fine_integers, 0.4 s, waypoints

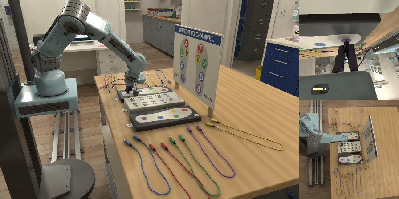R 437 -139 51, -13 51 -85, -97 -25 -1, 11. Base. Camera 205 -1211 480, 28 87 -41, 95 -31 0
43690,-13888,5095,-21613,16658,6149,1053,0,0,0

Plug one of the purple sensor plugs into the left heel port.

43597,-13855,3896,-21629,16679,6158,0,-2,-35,1
